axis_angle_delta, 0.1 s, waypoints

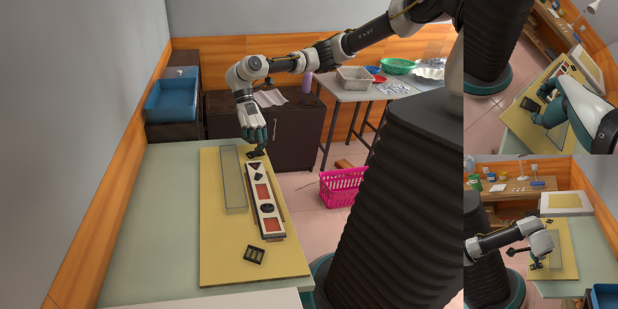R 347 -393 909, 0 0 -100, 7 100 0, 40, tips 15 19 124, 24 74 126, 7 74 125, -10 40 66, -22 39 60. Base. Camera 714 219 1371, -34 -74 -58, -90 43 -2

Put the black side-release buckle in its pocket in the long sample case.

position: 0.0 -0.1 -2.8; rotation: -0.34 0.57 -0.75 0.1; gripper: 4.0; thumb: 0.0 -0.1 0.1; index: 0.0 0.0 0.0; middle: 0.0 0.0 0.0; little: 0.0 0.0 0.0
base: 0.0 0.0 0.0
